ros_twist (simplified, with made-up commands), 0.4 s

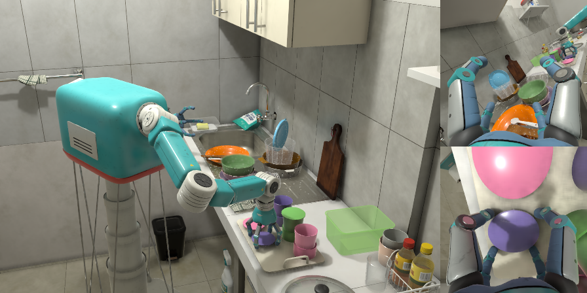R 190 -591 26, 1 1 -100, 23 -97 0, 87, tips 0 -49 123, 51 0 123, 0 51 123, -52 0 123. L 462 51 229, 17 -97 18, -96 -13 25, 109, tips 0 62 123, 61 0 123, 0 -61 124, -61 0 123. Base. Camera -841 -1371 921, 66 64 -39, 69 -72 0

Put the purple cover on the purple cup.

right_twist: {linear: {x: 0.000, y: 0.000, z: 0.000}, angular: {x: 0.00, y: 0.00, z: 0.00}}
right_gripper: {position: 0.068}
right_thumb: {thumb_x: 0.000, thumb_y: -0.017, thumb_z: 0.000}
right_index: {index_x: -0.007, index_y: 0.000, index_z: -0.001}
right_middle: {middle_x: 0.000, middle_y: -0.003, middle_z: -0.001}
right_ring: {ring_x: 0.006, ring_y: 0.000, ring_z: 0.000}
left_twist: {linear: {x: 0.000, y: 0.000, z: 0.000}, angular: {x: 0.00, y: 0.00, z: 0.00}}
left_gripper: {position: 0.109}
left_thumb: {thumb_x: 0.000, thumb_y: 0.000, thumb_z: 0.000}
left_index: {index_x: 0.000, index_y: 0.000, index_z: 0.000}
left_middle: {middle_x: 0.000, middle_y: 0.000, middle_z: 0.000}
left_ring: {ring_x: 0.000, ring_y: 0.000, ring_z: 0.000}
cmd_vel: {linear: {x: 0.000, y: 0.000}, angular: {z: 0.000}}
